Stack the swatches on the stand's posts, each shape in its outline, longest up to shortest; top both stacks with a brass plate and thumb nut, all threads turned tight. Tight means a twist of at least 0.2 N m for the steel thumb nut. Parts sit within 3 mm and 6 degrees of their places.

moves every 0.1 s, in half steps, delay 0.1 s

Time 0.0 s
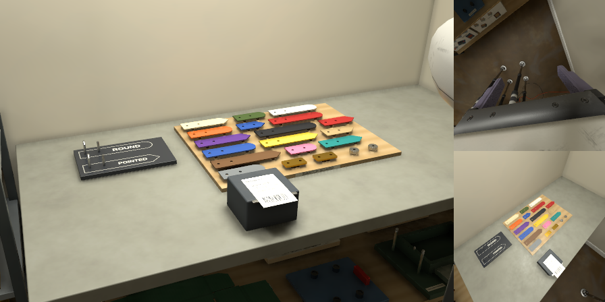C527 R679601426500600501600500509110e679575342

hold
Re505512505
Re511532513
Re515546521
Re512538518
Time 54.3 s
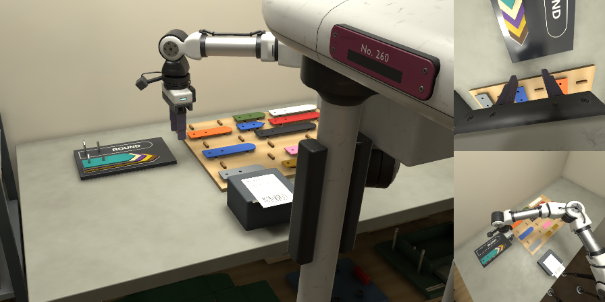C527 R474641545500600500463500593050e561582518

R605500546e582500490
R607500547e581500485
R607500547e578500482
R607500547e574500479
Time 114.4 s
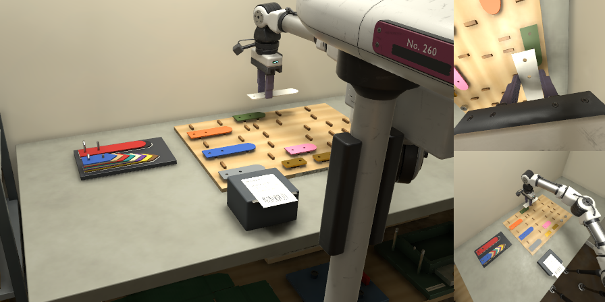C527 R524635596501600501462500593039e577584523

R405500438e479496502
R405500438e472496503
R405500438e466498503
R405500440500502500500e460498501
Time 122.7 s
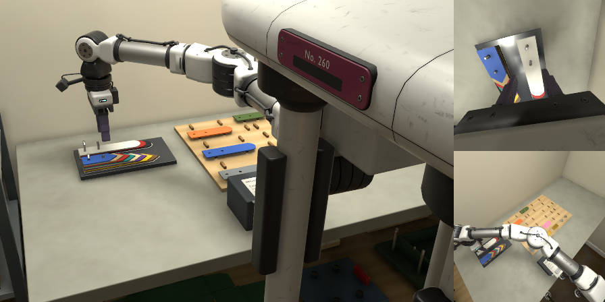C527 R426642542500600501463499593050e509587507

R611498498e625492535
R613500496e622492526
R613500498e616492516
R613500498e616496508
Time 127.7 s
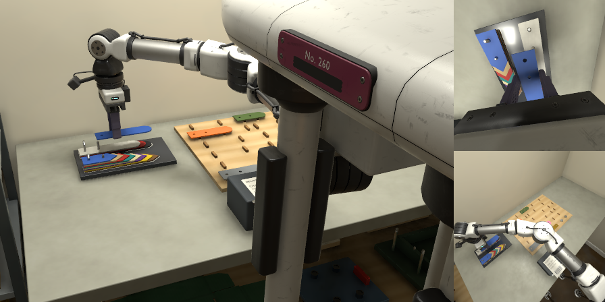C527 R424641542501600499464501593039e506588506

R450506501
R472508503
R489506503
hold
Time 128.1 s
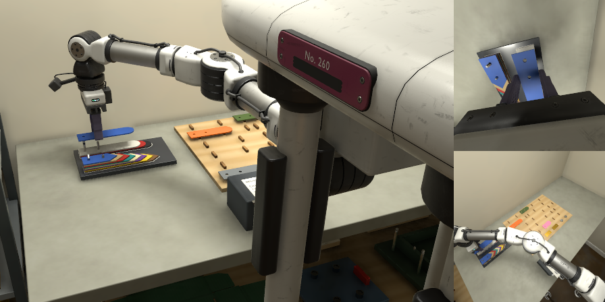C527 R416643542500600500464500593039e497589501

hold
hold
R502502501
R500508500
R499510502
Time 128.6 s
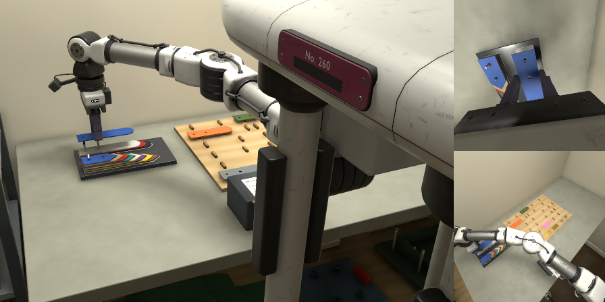C527 R416643542500600500464500593039e497590502

R499512502e502498499
R500510500
R500510500
R500512500500502500500
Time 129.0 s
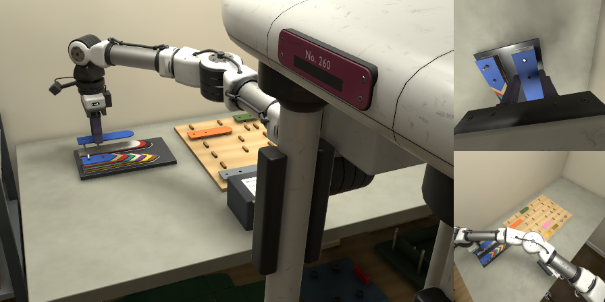C527 R416645542500600500464500593039e497590502

R500512500
R500510500
R499512502
R499512502
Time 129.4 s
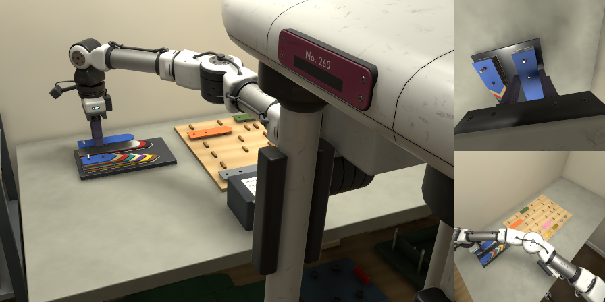C527 R416648542500600500464500593039e497591502

R499512502
R499512502
R499512502
R499512502
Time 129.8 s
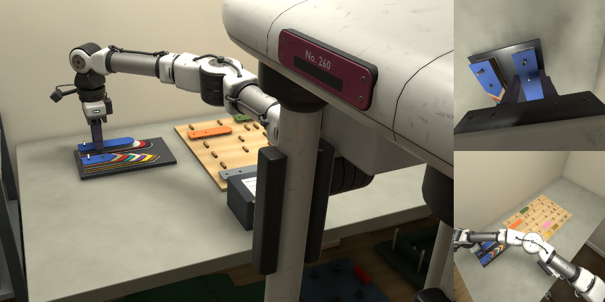C527 R416650542500600500464501593039e497592502

R499512502
R499510502502500501511
hold
hold
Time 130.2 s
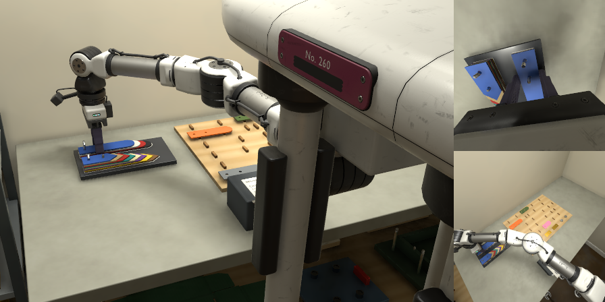C527 R416652542500600500464500593039e497593502

R499500502500500500500
hold
R501500498
hold
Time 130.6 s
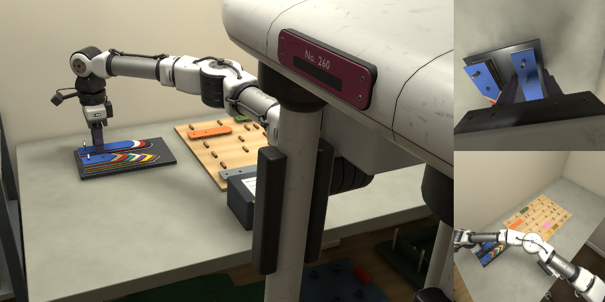C527 R416652542500600500464500593050e497593502

hold
hold
R500486500
R502470501
R511454505
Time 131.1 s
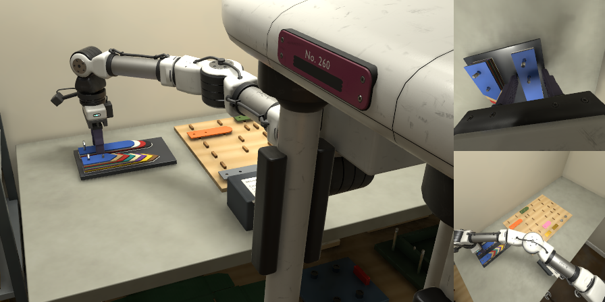C527 R416650542500600500464500593050e498592502

R528448512
R558460524e557472526
R584480532e585480536
R603496539e601492539
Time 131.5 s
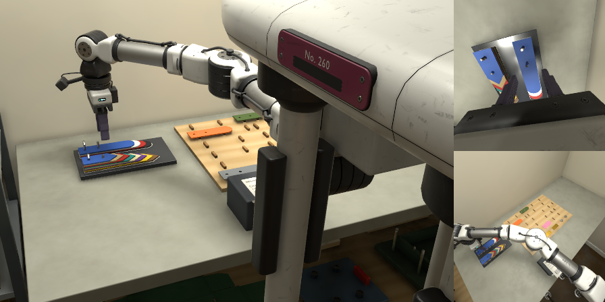C527 R425642545500600500464500593050e509587507

R607500542e603496531
R608500543e597496525
R608502543e593496518
R608500543498498499500e588496512
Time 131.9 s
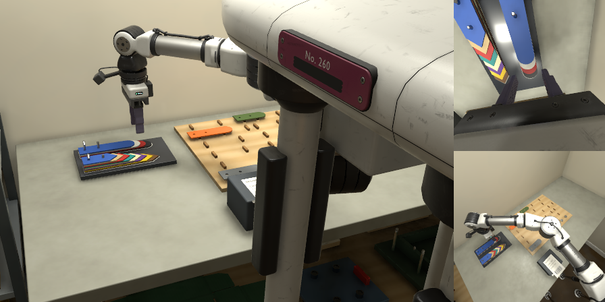C527 R447641554500600501464499593050e529586513

R608500543e585500507
R607500542e582500502
R607502540e577498499
R601506539e569502497
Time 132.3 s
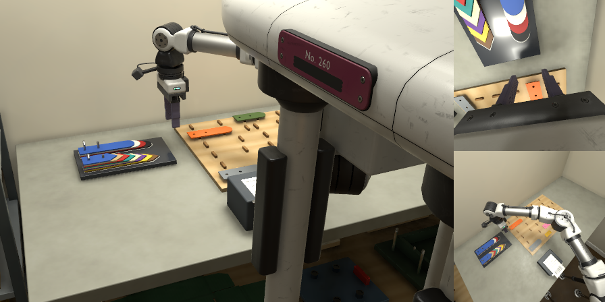C527 R469641563500600500463500593050e547586513

R588512535e560504494
R559518525
R532522513
R511516505
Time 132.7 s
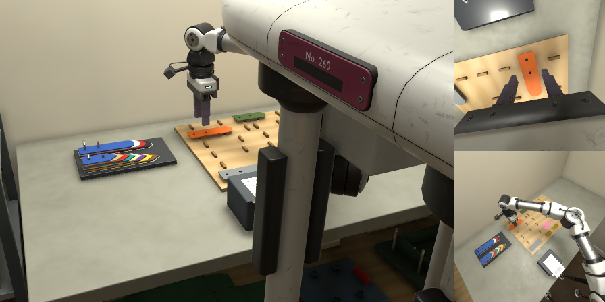C527 R485644569500600500463500593050e556587513

hold
R500500500
hold
R500502500
R501512498
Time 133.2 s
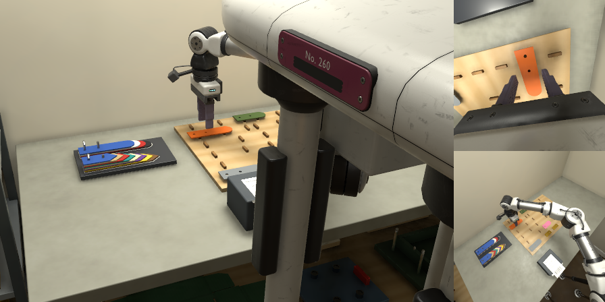C527 R486646569500600500463500593050e556588513

R501522498
R501530498
R500530500500498500500
R500522500
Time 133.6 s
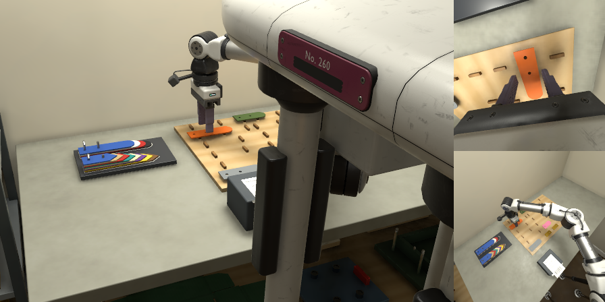C527 R486650569500600500463500593050e556591513

R498512499
hold
R500502500
R500500500500500500480
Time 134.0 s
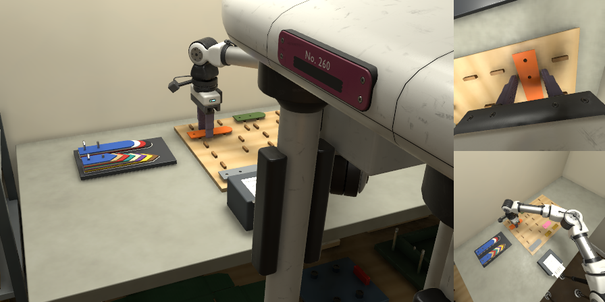C527 R486653569500600500462500593050e556592513

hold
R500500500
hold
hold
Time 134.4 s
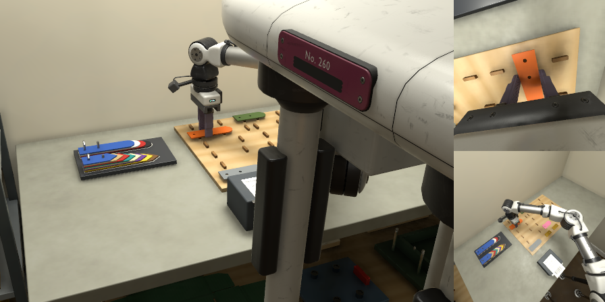C527 R486653569500600500462500593039e556592513

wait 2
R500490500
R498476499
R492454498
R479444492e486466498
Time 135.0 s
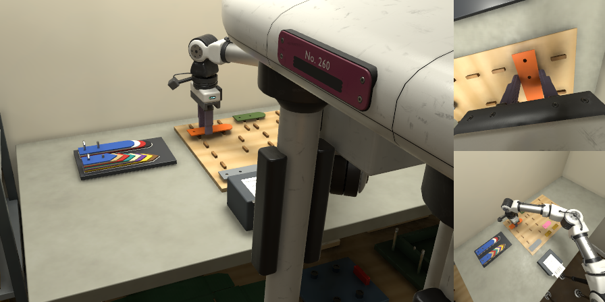C527 R485648569500600500462500593039e556590513

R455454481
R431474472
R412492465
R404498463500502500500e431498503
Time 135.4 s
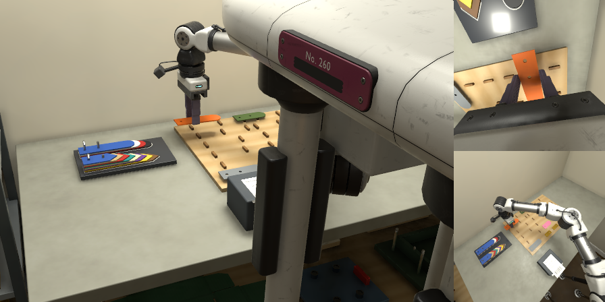C527 R472641564500600500462500593037e547586514

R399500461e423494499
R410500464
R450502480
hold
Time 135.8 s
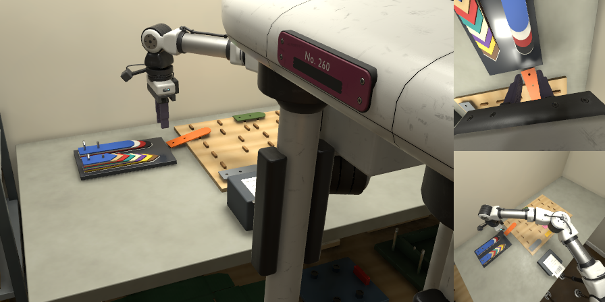C527 R455642557500600500463500593030e534586513

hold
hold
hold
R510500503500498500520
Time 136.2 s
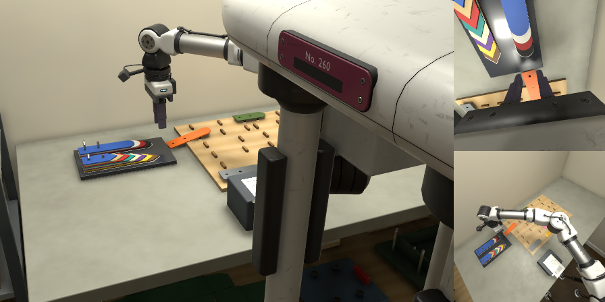C527 R456641557500600500463500593030e534586513

R523500508500496500500
R543504516500494500500
R561508521500494500500
R566518523500492500500e554504501
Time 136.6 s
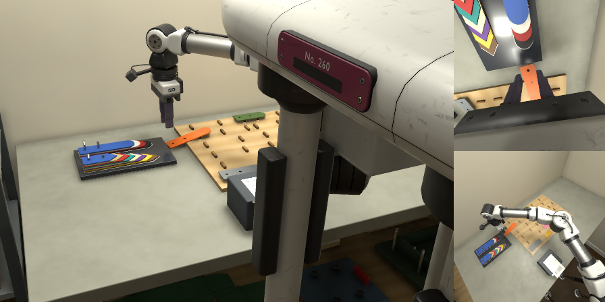C527 R464642560500600500460500592044e541587514

R562524522500492500500
R543526516500492500500
R524522509
R510512503
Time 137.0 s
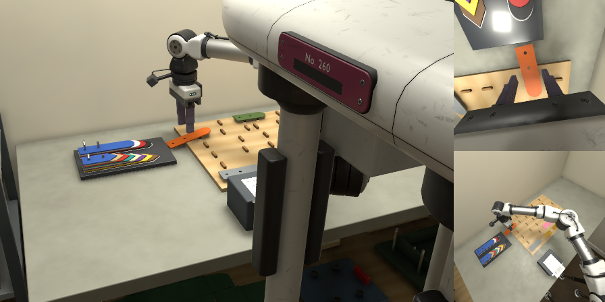C527 R473647564500600500455500589050e549589514

hold
hold
R498512501504500493500
R496522501507500483500
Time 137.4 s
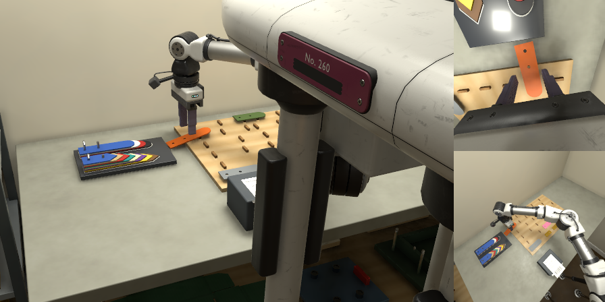C527 R474648564502600501455500590050e548589514

R498528499511500476500
R501526502513500475500
R504518501509500484500
R502510501
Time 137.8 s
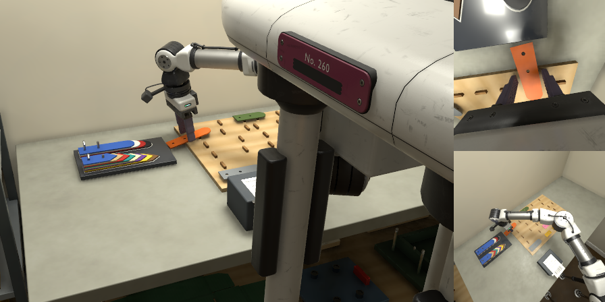C527 R473653564517598508455500589050e541589514

R502506501501500498500
hold
hold
R498500499500500500480
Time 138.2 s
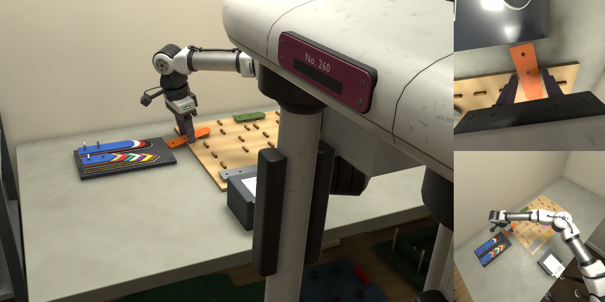C527 R474654564518598509455500589050e541589514

hold
hold
hold
hold
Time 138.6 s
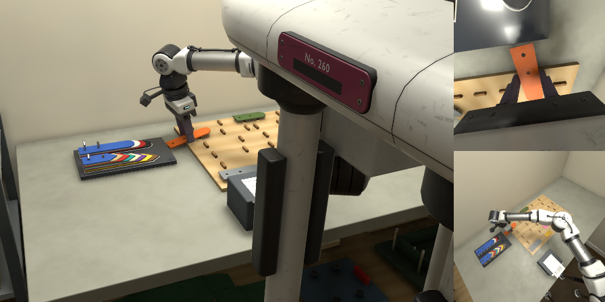C527 R473654564518598509455500589040e541589514

hold
R500498500
R500488500
R500472500e501480498
R492450498e493466496
R481436493
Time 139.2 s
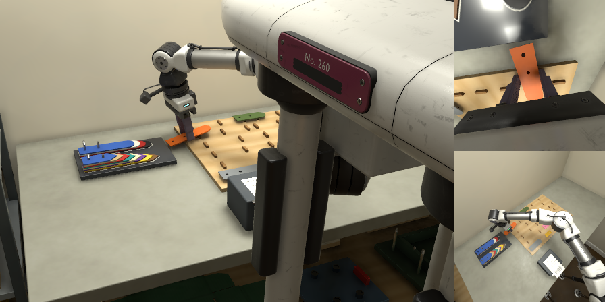C527 R473650564518598509455500589039e541586514

R451448482499500502500
R425472471497502503500
R403492462496504507500e427504494
R393498460497504510500e422504490
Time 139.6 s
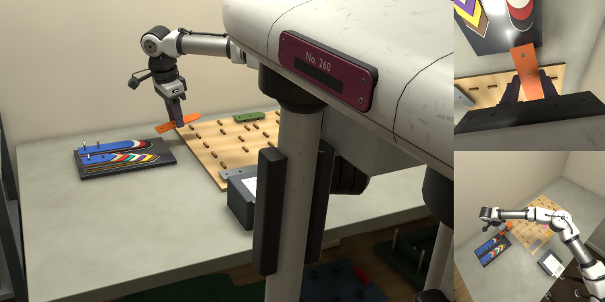C527 R462641559516598507456501590039e530584512

R390500457497504510500e419508486
R390502457497506510500e416510481
R390502457495506511500
R395500460495506511500
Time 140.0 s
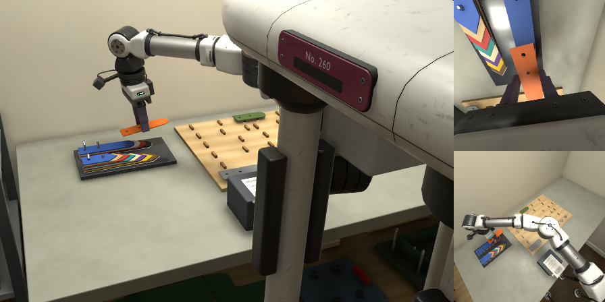C527 R439642551509599504460500592039e513586508

R410502466497506512500
R427504473497504510500
R449506482498504508500
R470508488498502506500
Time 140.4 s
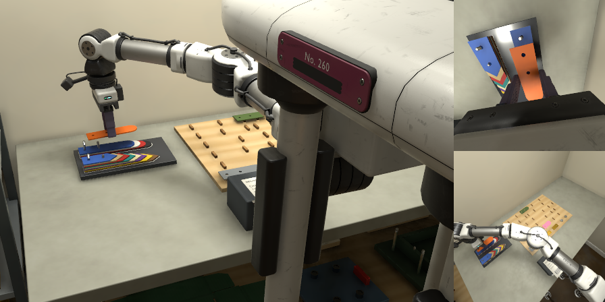C527 R421642544502600500463501593039e500589503

R489506495499502504500
R496502499
hold
hold
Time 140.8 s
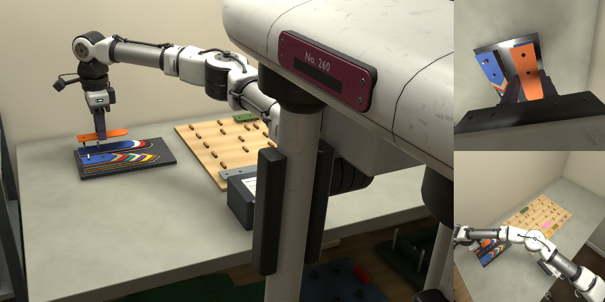C527 R419643543500600500464500593039e499590503

hold
R500504500
R500510500
R500512500e500496500
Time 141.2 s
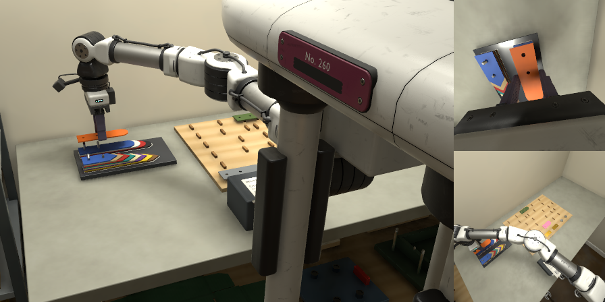C527 R419644543500600500464500593039e499590503

R500512500e506498500
R498510499
R500512500
R500512500
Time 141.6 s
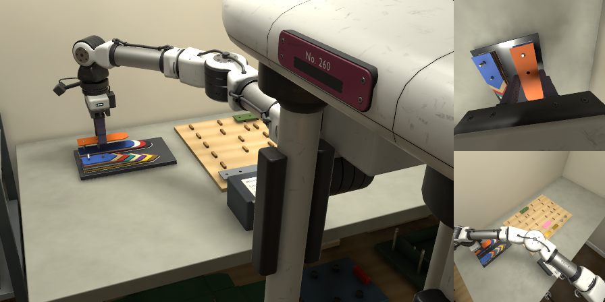C527 R418646543500600500464500593039e499590503

R500510500
R500512500
R500512500
R500512500
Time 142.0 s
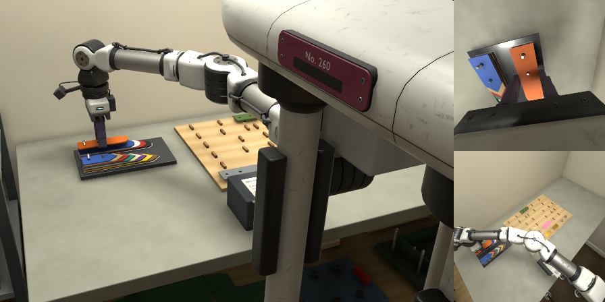C527 R419649543500600500464500593039e500592503

R500510500
R500512500
R500512500500500500511
hold
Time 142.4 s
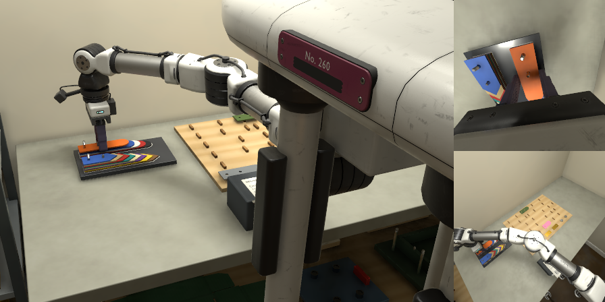C527 R419651543500600500464500593039e500593503

hold
hold
hold
hold
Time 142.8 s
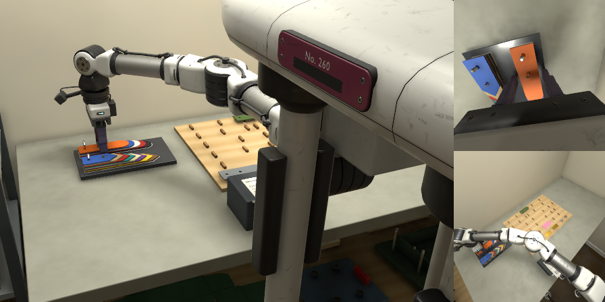C527 R419651543500600500464500593050e500593503

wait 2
R500488500
R502474501
R512458495
R528452489
R559462483e578472532
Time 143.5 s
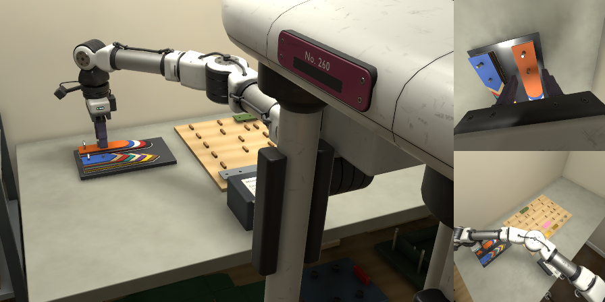C527 R420645542500600500464500593050e504589505

R584482474e608474538
R602496468
R606500463
R608500464498498499500
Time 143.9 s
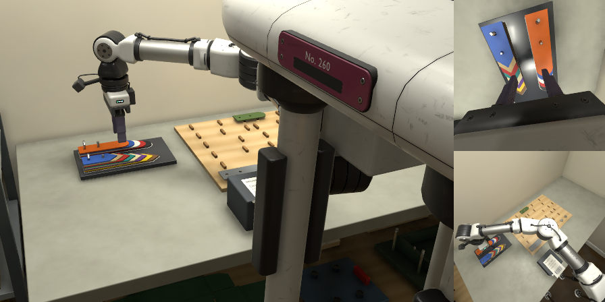C527 R437641537500600501464499593050e528586512

R608500464e614490509
R607500466e612486500
R607500466
R608500464
